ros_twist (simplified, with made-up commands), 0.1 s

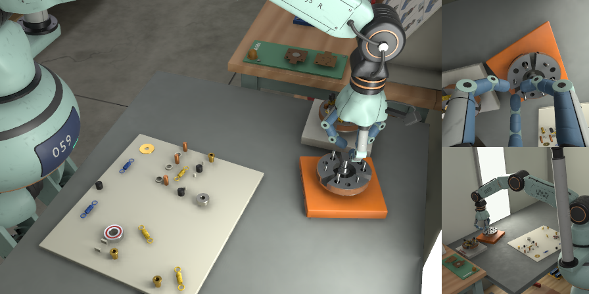R 653 130 78, 0 -2 -100, -69 -72 2, 20, tips 0 -19 132, 15 9 133, -15 9 132. Base. Camera 639 -614 717, -24 70 -67, 95 32 0

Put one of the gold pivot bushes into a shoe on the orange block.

twist: {linear: {x: -0.180, y: -0.034, z: 0.060}, angular: {x: 0.00, y: 0.00, z: 0.00}}
gripper: {position: 0.020}
thumb: {thumb_x: 0.000, thumb_y: 0.000, thumb_z: 0.000}
index: {index_x: 0.000, index_y: 0.000, index_z: 0.000}
middle: {middle_x: 0.000, middle_y: 0.000, middle_z: 0.000}
cmd_vel: {linear: {x: 0.000, y: 0.000}, angular: {z: 0.00}}
